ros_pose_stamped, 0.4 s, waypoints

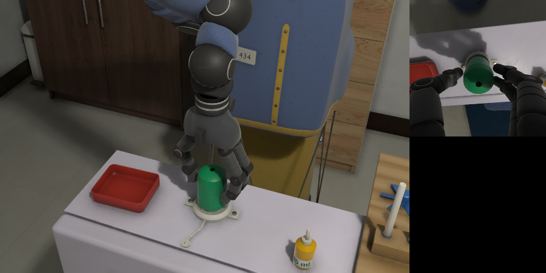R 688 42 995, 0 0 -100, 18 98 0, 63, tips 0 -44 176, 15 42 178, -15 42 178. Camera 1391 300 1671, -75 -29 -60, -36 93 0
pose: {position: {x: 0.6878, y: 0.0422, z: 0.9954}, orientation: {x: -0.090, y: -0.996, z: 0.001, w: 0.001}}
gripper: {position: 0.0632}
thumb: {thumb_x: 0.0000, thumb_y: -0.0435, thumb_z: 0.1763}
index: {index_x: 0.0152, index_y: 0.0421, index_z: 0.1781}
middle: {middle_x: -0.0152, middle_y: 0.0422, middle_z: 0.1782}

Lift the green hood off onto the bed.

pose: {position: {x: 0.6870, y: 0.0433, z: 0.9963}, orientation: {x: -0.198, y: -0.980, z: 0.000, w: 0.002}}
gripper: {position: 0.0635}
thumb: {thumb_x: 0.0000, thumb_y: -0.0438, thumb_z: 0.1764}
index: {index_x: 0.0152, index_y: 0.0427, index_z: 0.1782}
middle: {middle_x: -0.0152, middle_y: 0.0428, middle_z: 0.1782}
